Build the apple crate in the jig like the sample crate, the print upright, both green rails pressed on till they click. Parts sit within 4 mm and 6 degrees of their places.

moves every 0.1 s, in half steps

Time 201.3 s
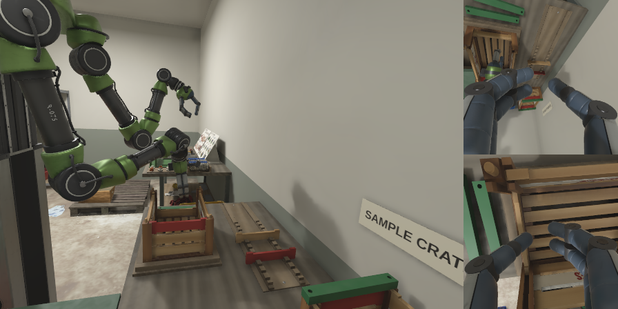C511 R456585475516599493526490404018t500482646i512517647m488517647e396551398 L450506545541585466586476545018t500518645i512483646m488483646e387540527

R609442460502502501500
R614462458
R619482458
R619504458
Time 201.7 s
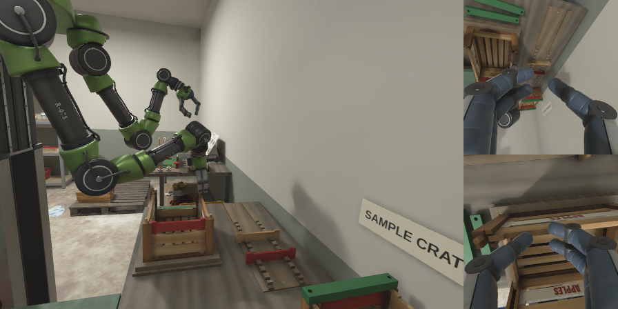C511 R477579469515599494525490404018t500482646i512517647m488517647e407548403 L450506545541585467586476545018t500518645i512483646m488483646e387540527

R617522457501500498500
R615538456
R613548457503500499500
R609554455
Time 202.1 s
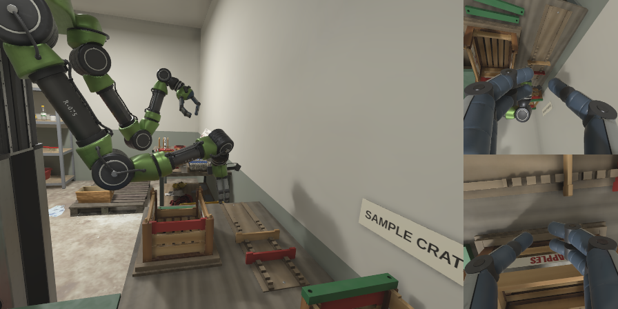C511 R497586462515599495525491404018t500482646i512517647m488517647e418544405 L450506545541585467586476545018t500518645i512483646m488483646e387540527

R607558456503502499500
R605560455504502497500
R602562456
R591562459
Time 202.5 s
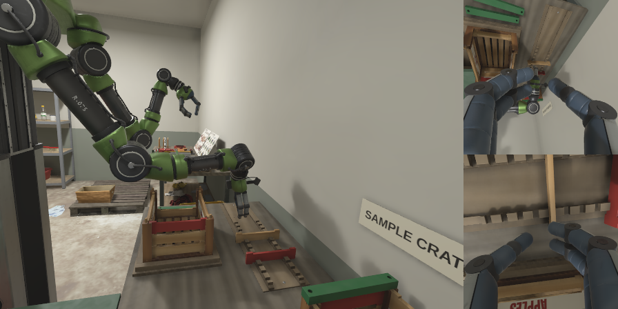C511 R514595456515599496524493403018t500482646i512517647m488517647e431538405 L450506545541585467586476545018t500518645i512483646m488483646e387540527

R577562467
R549556477503500499500
R527546485
R507528492
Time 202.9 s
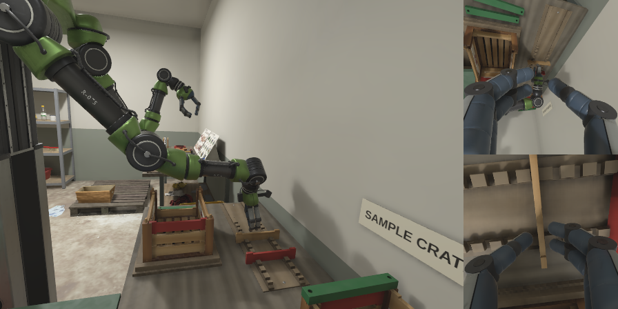C511 R525606452515599497524494403018t500482646i512517647m488517647e441530406 L450506545541585467586476545018t500518645i512483646m488483646e387540527

R500512496
hold
hold
hold
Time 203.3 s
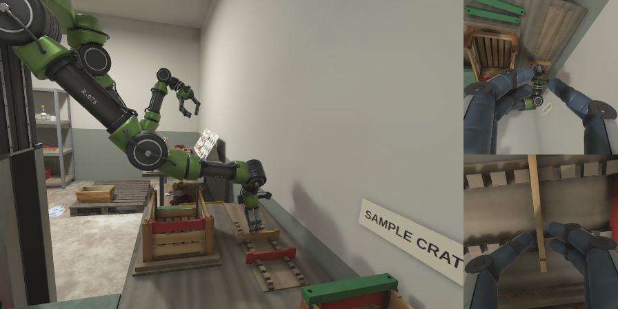C511 R525607452515599497524494403018t500482646i512517647m488517647e442529406 L450506545541585467586476545018t500518645i512483646m488483646e387540527

R498514499502500501500t500501500m500499500
R499528497t500506498i500496499m500495499
R499532497t500502500i500498500m500497500
R499522497t500508497i500494498m500495498
